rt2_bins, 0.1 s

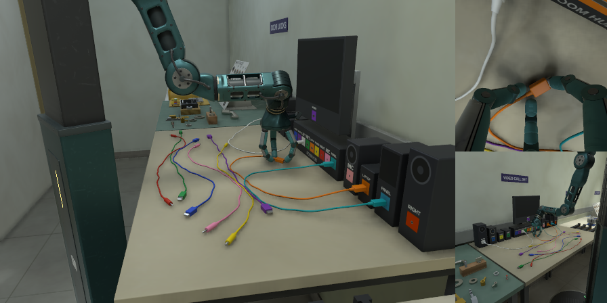R 426 -147 869, 1 -1 -100, -61 -79 0, 32, tips 0 -17 153, 34 20 152, -15 9 153. Base. Camera -306 -850 1210, 58 75 -30, 79 -62 -3

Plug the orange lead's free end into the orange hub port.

0 128 128 128 128 128 128 200 128 128 128 128 128 128 128 128 128 128 128 128
